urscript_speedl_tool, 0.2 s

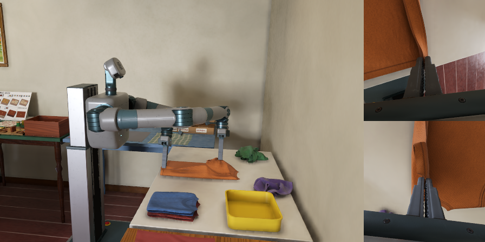R 228 582 1640, -3 97 -22, 13 22 97, 3. L -89 638 1638, -5 92 -38, -12 -38 -92, 4. Base. Camera 1472, 0 22 98, 100 -2 0

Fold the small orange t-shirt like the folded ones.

speedl(in_tool([-0.002, 0.113, 0.053, 0.17, 0.01, -0.02]), a=5) # right
rq_move(255) # right
speedl(in_tool([0.002, -0.038, 0.003, -0.29, 0.01, 0.00]), a=5) # left
rq_move(255) # left
set_base([0.000, 0.000, 0.00])
